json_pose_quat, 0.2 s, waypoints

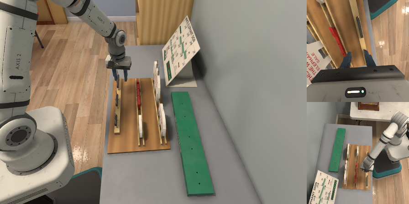R 471 253 145, 0 0 -100, -87 49 0, 40. Base. Camera 303 -446 732, 31 60 -73, 90 -43 3
{"arm": {"position": [0.471, 0.253, 0.145], "rotation": [0.001, -0.503, 0.864, -0.002], "gripper": 0.040}, "base": [0.000, 0.000, 0.000]}

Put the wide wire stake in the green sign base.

{"arm": {"position": [0.473, 0.298, 0.127], "rotation": [0.001, -0.562, 0.827, -0.002]}}
